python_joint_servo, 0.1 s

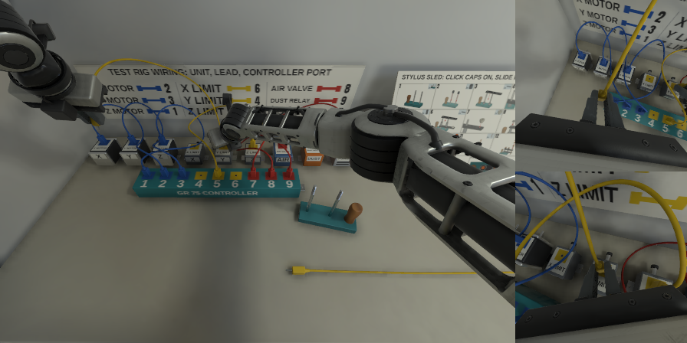R joints 77 -6 -103 48 62 -38 41, 629 107 67, 57 32 -76, 49 -87 0, 13. L joints 116 66 -113 111 70 -76 53, 500 350 241, 47 22 -85, 14 -97 -18, 13. Torso joints 403. Base. Head 0 48. Camera 118 0 494, 67 0 -74, 0 -100 0
right.servo_j([1.352, -0.097, -1.792, 0.830, 1.079, -0.671, 0.715])
right.gripper.move(0.013)
left.servo_j([2.028, 1.146, -1.980, 1.939, 1.226, -1.330, 0.921])
left.gripper.move(0.013)
torso.move(0.403)
base.move(0.000, 0.000, 0.000)
head.move(-0.001, 0.839)

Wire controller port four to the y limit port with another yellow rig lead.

right.servo_j([1.331, -0.114, -1.791, 0.789, 1.093, -0.659, 0.685])
right.gripper.move(0.000)
left.servo_j([2.026, 1.143, -1.980, 1.934, 1.227, -1.328, 0.919])
left.gripper.move(0.000)
